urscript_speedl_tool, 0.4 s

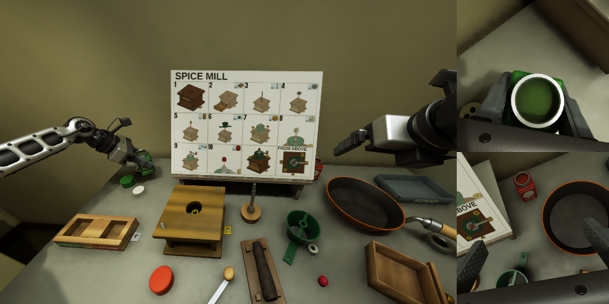R 305 195 265, 14 79 60, 97 0 -23, 110. L -300 356 445, 54 77 33, 52 0 -85, 46. Base. Camera 1266, 0 58 81, 100 0 0

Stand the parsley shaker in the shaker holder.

speedl(in_tool([0.000, 0.000, 0.000, 0.00, 0.00, 0.00]), a=5) # right
rq_move(0) # right
speedl(in_tool([0.057, 0.091, -0.087, 0.45, 0.01, -0.54]), a=5) # left
rq_move(162) # left
set_base([0.000, 0.000, 0.000])
